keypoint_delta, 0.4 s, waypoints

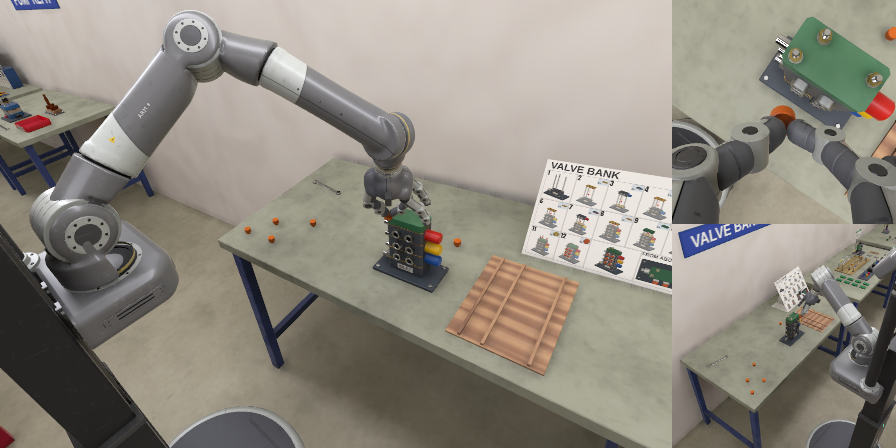R 64 587 847, 1 92 40, 99 4 -11, 0, tips 0 -11 176, 30 97 176, 0 12 178, -30 95 176. Base. Camera 860, -7 59 81, 99 12 0

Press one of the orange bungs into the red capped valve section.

R486568441523443581523437584t500526485i500500500m500459474r500500500 B500500500
